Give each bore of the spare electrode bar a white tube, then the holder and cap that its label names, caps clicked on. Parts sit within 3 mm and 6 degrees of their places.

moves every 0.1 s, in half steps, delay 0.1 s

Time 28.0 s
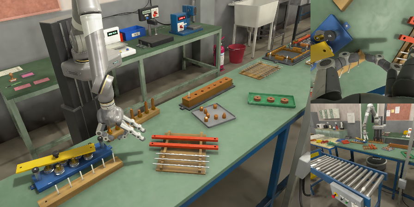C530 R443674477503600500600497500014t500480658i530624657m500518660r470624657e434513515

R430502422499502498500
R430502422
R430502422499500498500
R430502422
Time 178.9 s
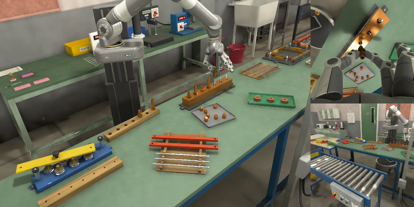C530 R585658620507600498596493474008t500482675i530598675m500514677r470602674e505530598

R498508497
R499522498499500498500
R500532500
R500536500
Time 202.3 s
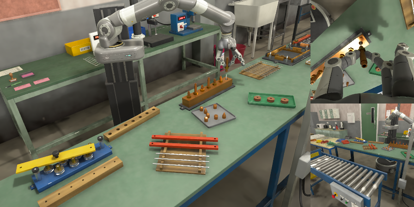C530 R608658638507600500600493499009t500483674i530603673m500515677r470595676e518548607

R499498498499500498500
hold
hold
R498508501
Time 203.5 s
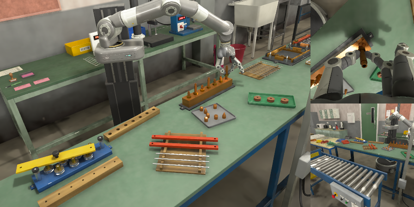C530 R608673638509600500600491499009t500483674i530603673m500515677r470595676e521555607

R498506501
hold
hold
R500520500
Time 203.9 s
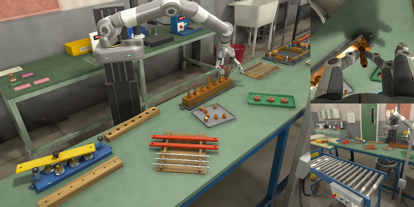C530 R608673638509600500600491499008t500483674i530603673m500515677r470595676e521556607

R500536500
R500544500
R500544500
R498530501
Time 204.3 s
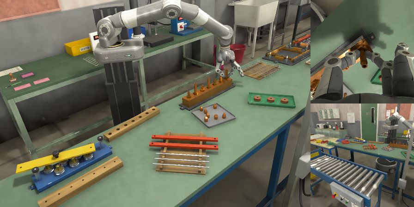C530 R608678638510600500600490499008t500483674i530603673m500515676r470595676e522559608

R498530501
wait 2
R500532500
R500534500
hold
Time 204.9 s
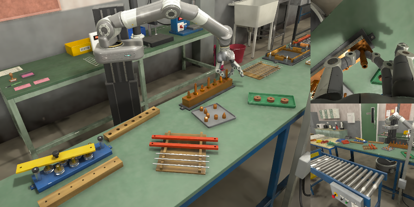C530 R608678638510599500599490499008t500484674i530603673m500515676r470595676e522559608

hold
R498524501
R498512501t500517493i500504498m500472487
R498506501t500506498i500501499m500490497
R498500501t500499500i500499500m500501500
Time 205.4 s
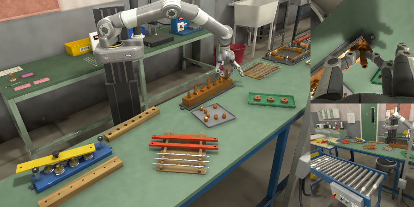C530 R608678638510600500600490499009t500483674i530604673m500515677r470595676e522558608

R500500500t500498500i500499501m500502500
R500496500t500497500m500502500
R500480500t500496500m500503500
R500460500t500496500i500502499m500503500r500504498
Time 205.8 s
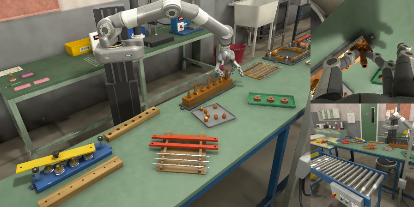C530 R608677638509600501600491499015t500480674i530604673m500519677r470595676e522558608

R500438500i500507496m500503500r500510495e488468491
R496426498t500496501i500511493m500503500r500517491
R493420488500494503500i500515489m500503500r500516490
R487420472500486503500t500497501i500511491m500503501r500516489
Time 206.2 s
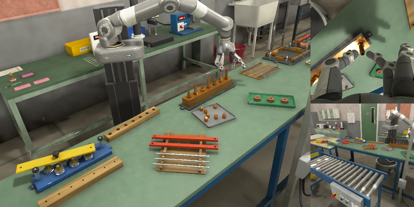C530 R607663637509600500600491500022t500476675i530611668m500522677r470608670e519550606

R475440446500476503500i500509493r500513490
R465464422500468503500t500498501i500506495
R459486408501464504500i500505496r500505496
R458504407499462506500
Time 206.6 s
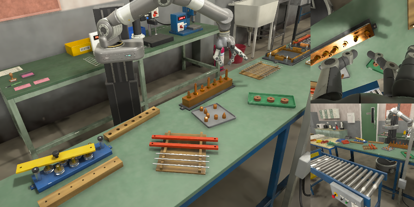C530 R602652626508600501598492517027t500474675i530622659m500524678r470622659e512540598

R458516409498462504500r500501499
R459522411500464503500e471508437
R459528411498464504500
R460536413498464504500r500503497
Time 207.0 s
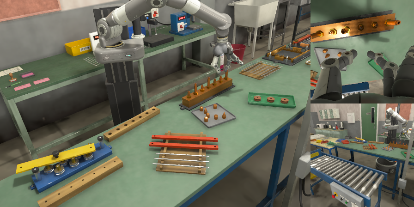C530 R592655603505600503588494548028t500474676i530624657m500524678r470622659e504539584

R463542416498462504500
R464544417497462502500
R463550420497464502500
R465556426497464502500
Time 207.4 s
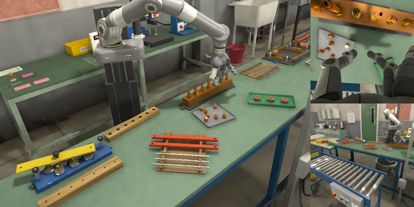C530 R584663587502600502572497569028t500473676i530624657m500524678r470622659e499543573

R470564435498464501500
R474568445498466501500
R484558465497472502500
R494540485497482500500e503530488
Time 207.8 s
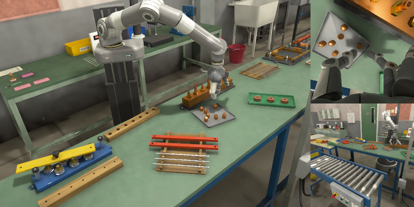C530 R576679571500600501548499588028t500473676i530624658m500524678r470622659e496551565

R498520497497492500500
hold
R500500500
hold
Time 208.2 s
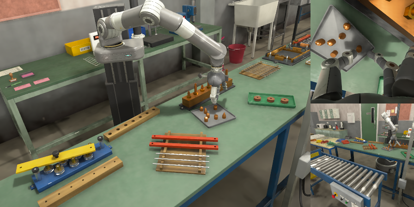C530 R576683570500600500543500590028t500473676i530624658m500524678r470622659e497555564

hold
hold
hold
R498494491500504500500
